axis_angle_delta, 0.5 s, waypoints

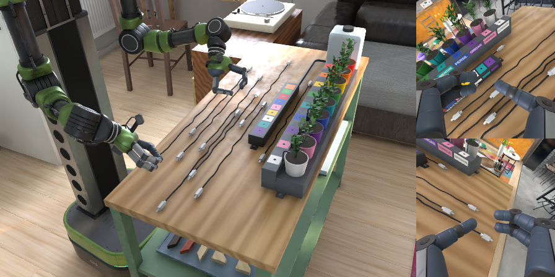R 539 -213 934, 79 25 -56, 52 -76 39, 26, tips 0 -22 130, 12 21 130, -12 21 130. L 532 208 941, 79 -24 -56, -50 -77 -38, 27, tips 0 22 129, 12 -22 130, -12 -22 130. Base. Camera 1143 -781 1627, -48 63 -61, 82 57 -6

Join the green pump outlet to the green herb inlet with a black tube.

right position: 4.5 3.1 -6.1; rotation: -0.76 0.25 0.60 34.6; gripper: 2.7; thumb: 0.0 0.0 0.0; index: 0.0 -0.1 0.0; middle: 0.0 -0.1 0.0
left position: 0.5 -3.8 -2.7; rotation: 0.82 0.18 -0.54 27.8; gripper: 2.7; thumb: 0.0 0.0 0.0; index: 0.0 0.0 0.0; middle: 0.0 0.0 0.0
base: 0.0 0.0 0.0
